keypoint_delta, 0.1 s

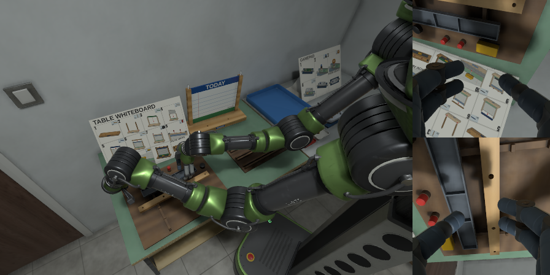R -96 756 499, -19 98 -12, 53 0 -85, 36, tips 0 -27 145, 12 26 147, -12 26 147. L -267 670 396, 4 87 48, -83 29 -47, 37, tips 0 28 145, 12 -27 146, -12 -27 146. Base. Camera 874, 1 73 68, 100 -1 0

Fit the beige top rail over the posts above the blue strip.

R496512477494498501500498494t500500500i500500500m500500500 L500500500t500500500i500500500m500500500 B500500500
